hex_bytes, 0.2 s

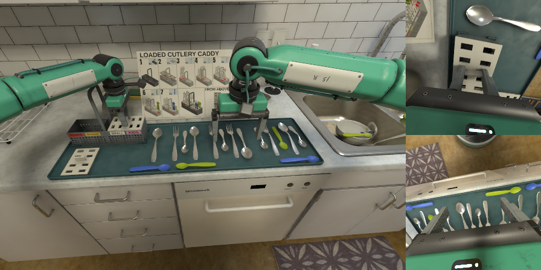R 94 346 391, 0 100 0, -100 0 -7, 110. L -299 440 587, 0 100 1, 7 1 -100, 35. Base. Head -3 41. Camera 1447, 0 66 75, 100 0 0

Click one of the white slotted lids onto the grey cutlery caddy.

8057FE7FD800800800000801802852800800800C65800800800800800
